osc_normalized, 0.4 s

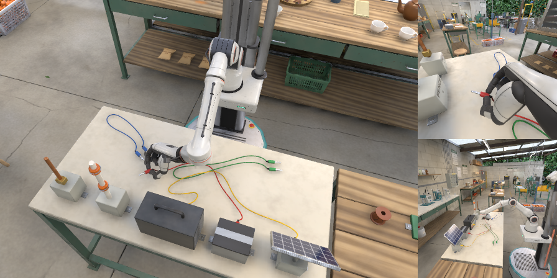R 740 -186 904, 40 -41 -82, -69 -72 2, 0, tips 24 51 154, 26 80 157, 9 64 89, -14 60 80, -31 59 72. Base. Camera 1320 202 1985, -60 -14 -79, -26 97 3

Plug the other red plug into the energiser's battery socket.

[0.070, 0.384, 0.121, -0.202, -0.273, 0.240, 1.00, 0.006, 0.010, -0.003, 0.005, -0.010, -0.008, 0.000, 0.000, 0.000, -0.001, 0.008, 0.000, 0.000, 0.000, 0.000, 0.000, 0.000, 0.000]
